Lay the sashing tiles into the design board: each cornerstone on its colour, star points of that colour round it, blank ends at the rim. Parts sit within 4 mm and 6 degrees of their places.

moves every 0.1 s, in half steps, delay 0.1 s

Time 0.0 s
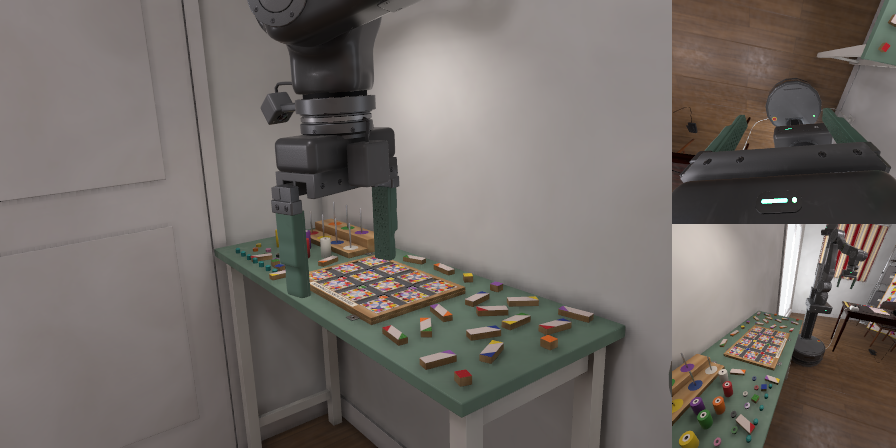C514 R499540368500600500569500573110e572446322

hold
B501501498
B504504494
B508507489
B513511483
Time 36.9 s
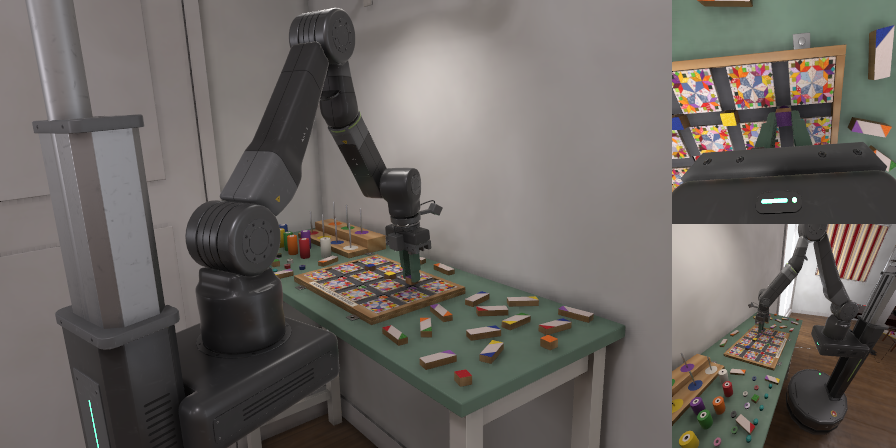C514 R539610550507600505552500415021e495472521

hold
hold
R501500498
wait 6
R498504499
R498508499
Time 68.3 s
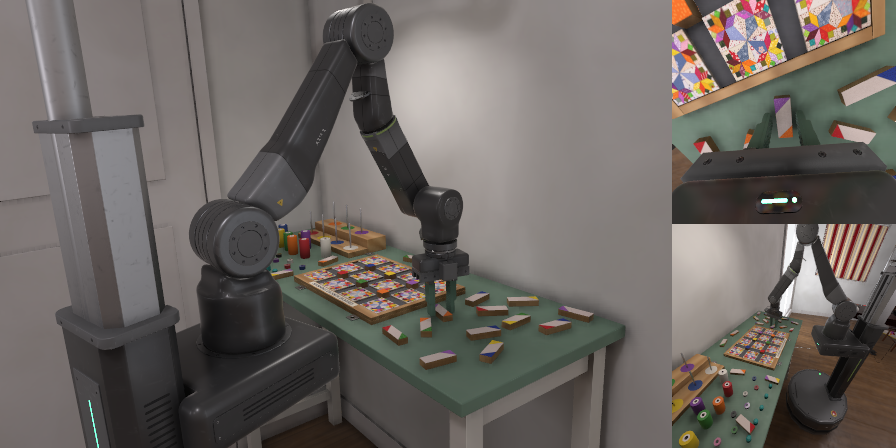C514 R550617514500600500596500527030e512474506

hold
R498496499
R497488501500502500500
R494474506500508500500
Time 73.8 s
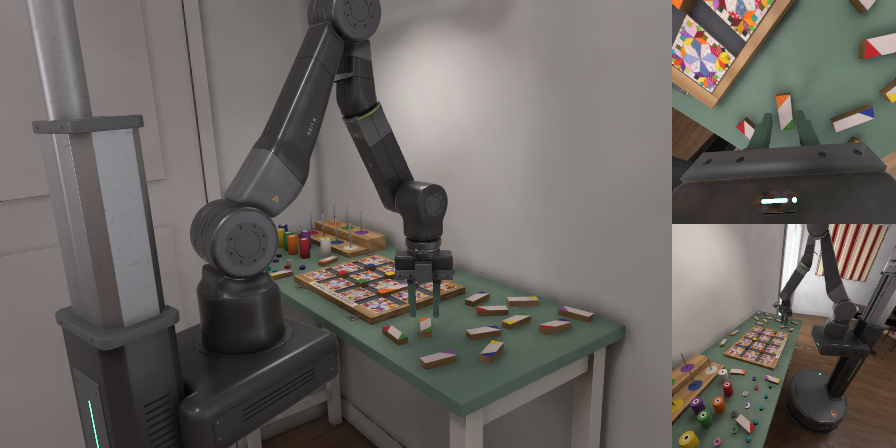C514 R538611497499600500599500485034e506466496

hold
R498498499501500498500
R498498499
R500498500500500500500
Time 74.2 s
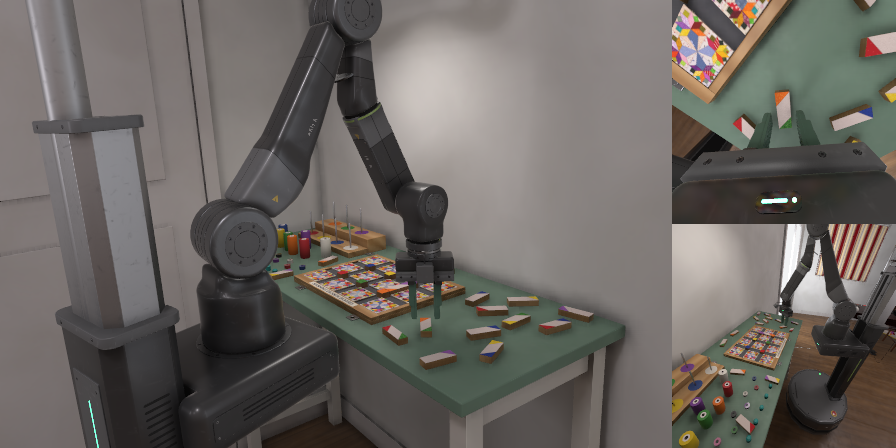C514 R538611496500600500599500485034e506465496

hold
hold
R497520501
R497536501
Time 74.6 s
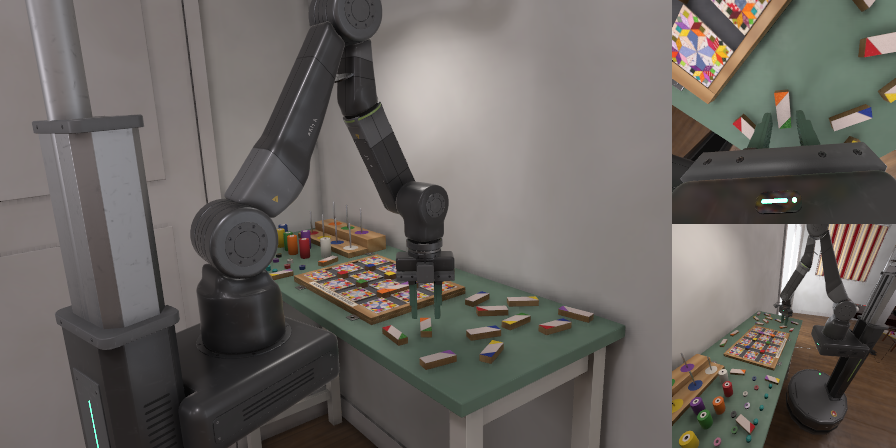C514 R539612497500600500599500485034e507467497

R497530501
R498512499500500500466
R498502499
hold
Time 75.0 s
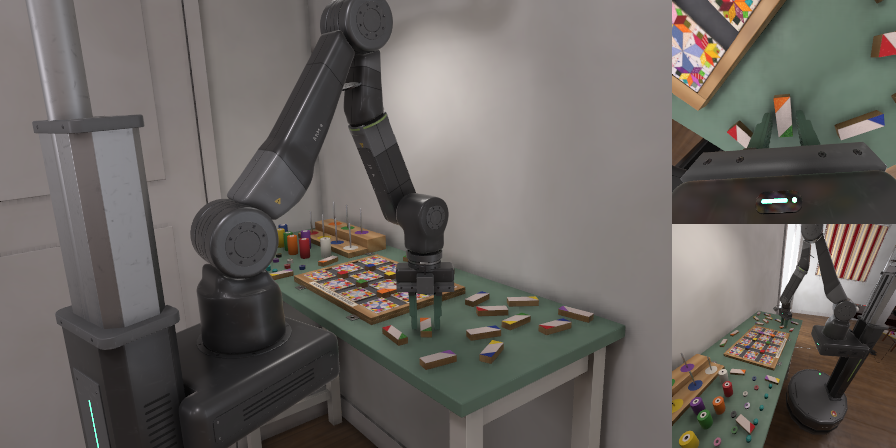C514 R538617497500600500599500485034e511470499

hold
hold
hold
R497496501
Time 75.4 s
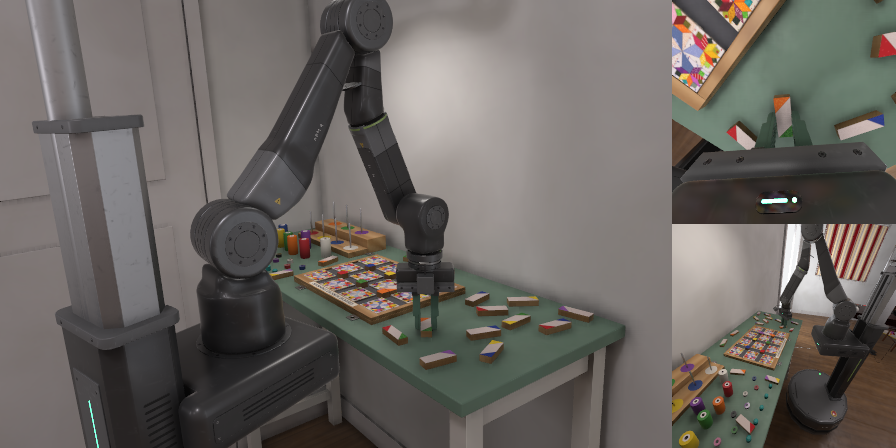C514 R539617497500600500599500485021e511470499

R496488507500508500500
R491476516500522500500
R485460529499540502500
R479450543501558503500
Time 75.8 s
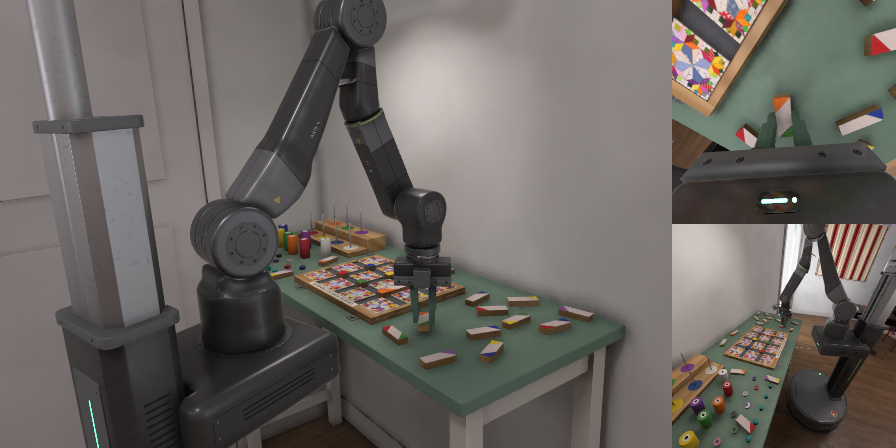C514 R537612500499600499595501469021e505466499

R474458556500576504500
R469476565501588505500
R468490570501594505500
R468496570502596504500
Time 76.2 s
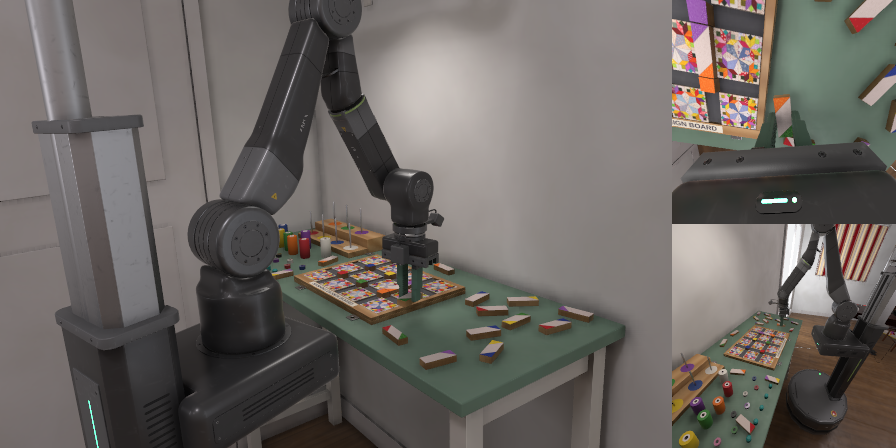C514 R531606514496600501559503419021e496463502

R468500570504596505500
R469500568504596505500
R469500568505596503500
R468498570506594501500
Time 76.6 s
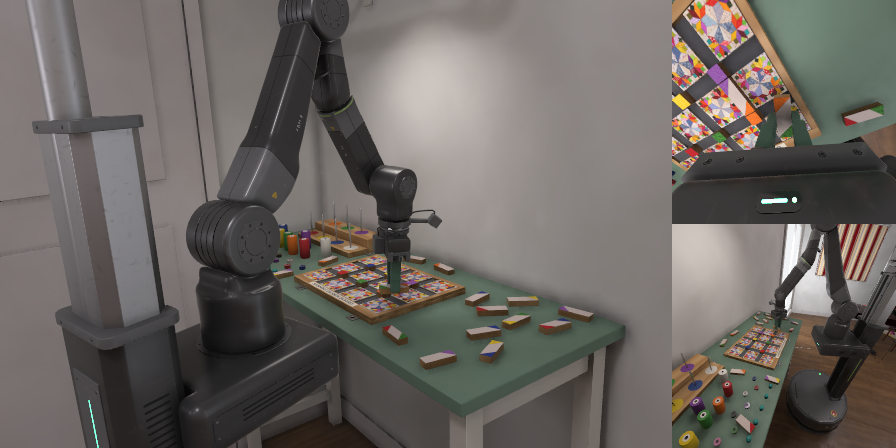C514 R524606529496600506491506401021e491463508

R468500570506594501500
R470502566506594501500
R473506558505584499500
R476508549505570499500
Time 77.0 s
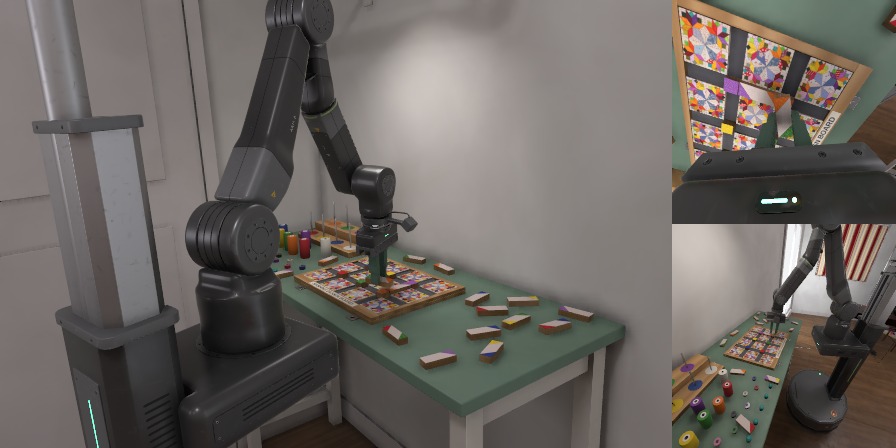C514 R518607543502599510431509428021e484464515

R482508534504550500500
R491506520503530499500
R498504508502514501500
R497500501500504500500
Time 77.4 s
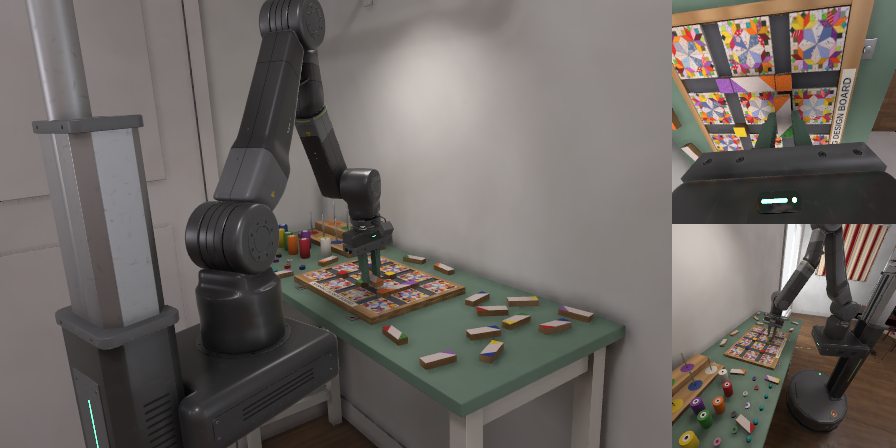C514 R515608549505599511415510448021e482466519

R499498497
hold
R501500498
R502508497
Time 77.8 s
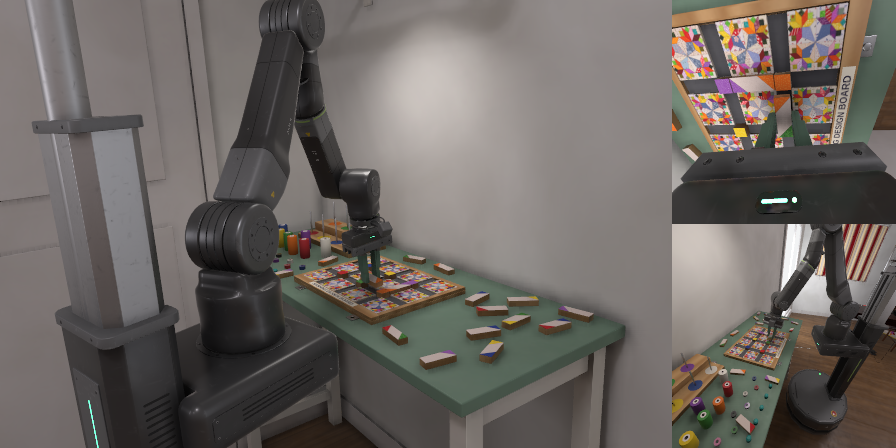C514 R515608549505599511415510448021e482466519

R502516492
R500518493495500497500
R497514498490500494500
R496510500491500495500
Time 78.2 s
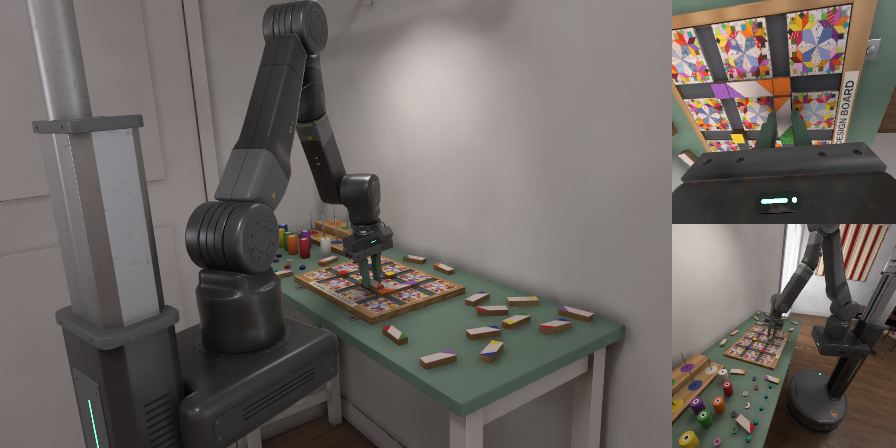C514 R515612548507599507415510448021e482468522

R498506499497500498500
R501506498493500508500
R500506500490500517500
R499504502494500515500
